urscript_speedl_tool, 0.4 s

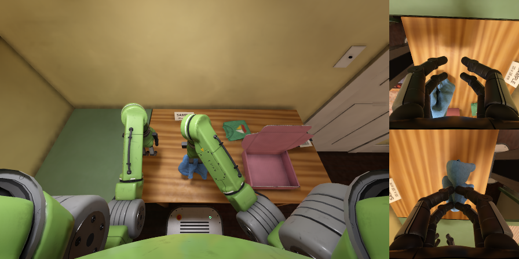R 5 612 255, 0 100 6, 0 6 -100, 0, tips 18 -6 147, 18 9 147, -18 7 146, -18 -8 147. L -205 644 307, 0 100 1, 0 -1 100, 25, tips 18 21 146, 18 -21 147, -18 -21 146, -18 21 147. Base. Head 0 57. Camera 850, 0 84 54, 100 0 0

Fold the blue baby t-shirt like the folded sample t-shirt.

speedl(in_tool([-0.001, 0.072, 0.026, 0.14, 0.01, -0.01]), a=5) # right
rq_move(255) # right
set_thumb([0.000, 0.000, 0.000]) # right
set_index([0.000, 0.000, 0.000]) # right
set_middle([0.000, 0.000, 0.000]) # right
set_ring([0.000, 0.000, 0.000]) # right
speedl(in_tool([0.000, 0.000, 0.000, 0.00, 0.00, 0.00]), a=5) # left
rq_move(203) # left
set_thumb([0.000, 0.000, 0.000]) # left
set_index([0.000, 0.000, 0.000]) # left
set_middle([0.000, 0.000, 0.000]) # left
set_ring([0.000, 0.000, 0.000]) # left
set_base([0.000, 0.000, 0.000])
set_head([0.00, 0.00])
